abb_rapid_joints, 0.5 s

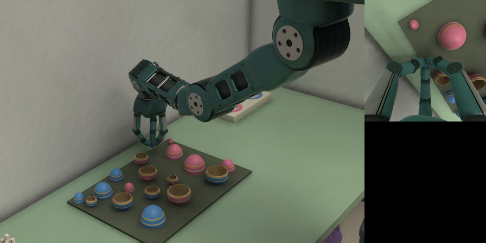R joints 23 45 46 -29 -63 -130, 598 -269 47, 0 0 -100, -41 91 0, 5, tips 0 -10 153, 9 5 153, -11 6 152. Torso joints 707. Base. Camera -201 954 869, 44 -77 -46, -88 -48 -3
MoveAbsJ [22.8,45.2,46.5,-29.1,-63.2,-130.2], vmax, fine, tool0;
g_MoveTo 5.1;
Set_thumb [0.0,-10.4,152.6];
Set_index [8.5,4.9,152.7];
Set_middle [-10.7,6.2,152.1];
Set_torso [707.5];
Set_base [0.0,0.0,0.0];

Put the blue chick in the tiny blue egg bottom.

MoveAbsJ [15.1,39.5,67.4,-29.2,-79.3,-133.2], vmax, fine, tool0;
g_MoveTo 0.0;
Set_thumb [0.0,-6.8,150.2];
Set_index [3.3,2.4,149.7];
Set_middle [-7.1,3.4,149.9];
